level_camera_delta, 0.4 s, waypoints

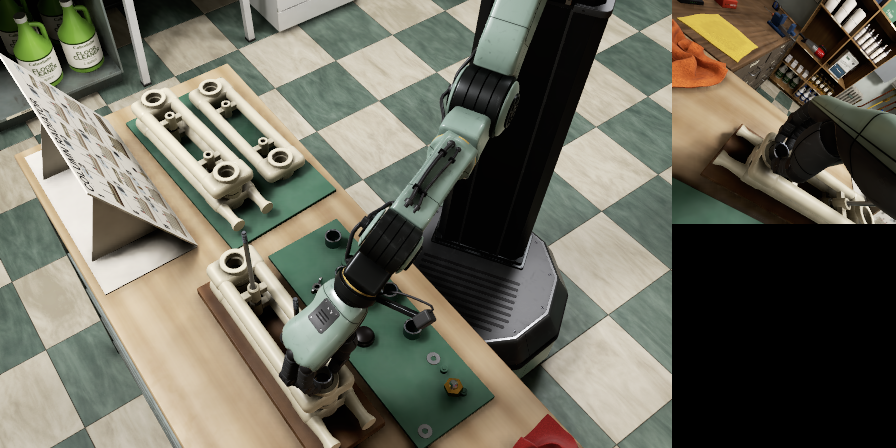R -22 998 482, -2 100 3, -82 0 -58, 23, tips 19 33 149, 31 76 150, 8 76 150, -14 51 67. Base. Camera 1126, 0 79 61, 100 0 0

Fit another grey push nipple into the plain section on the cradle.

R499501499500500500504t500498500i500502500m500502500r500500500 B500500500
